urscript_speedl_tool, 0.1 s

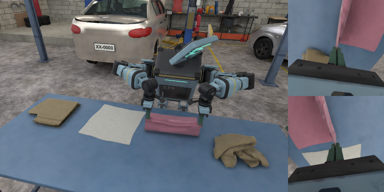R 39 653 851, -2 100 -9, -20 -9 -97, 2. L 344 652 802, -2 100 -8, 20 8 98, 2. Base. Camera 1588, 1 51 86, 100 -2 0

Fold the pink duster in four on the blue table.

speedl(in_tool([-0.001, -0.094, -0.027, -0.09, -0.02, -0.01]), a=5) # right
rq_move(255) # right
speedl(in_tool([-0.003, 0.094, -0.025, 0.08, 0.04, -0.01]), a=5) # left
rq_move(255) # left
set_base([0.000, 0.000, 0.00])
